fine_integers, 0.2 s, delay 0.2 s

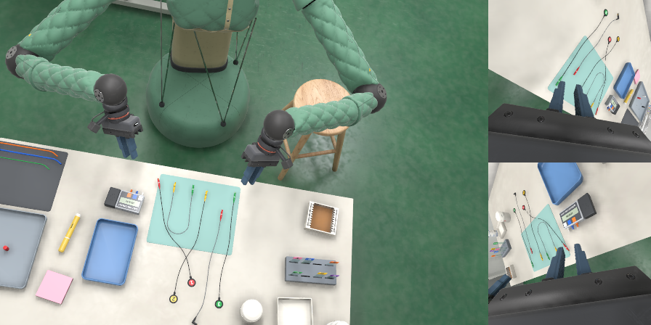R 719 -286 129, 56 21 -80, -38 -80 -47, 20. L 807 68 120, 48 -33 -82, 20 -86 47, 19. Camera 1340 -192 1465, -40 17 -90, 8 99 15
71905,-28587,12874,-25678,7309,-7220,1964,80686,6835,11972,26101,4392,6077,1906

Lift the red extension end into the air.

73877,-25656,10275,-28050,4008,-7443,1964,83310,4309,9670,28018,1379,6629,1906
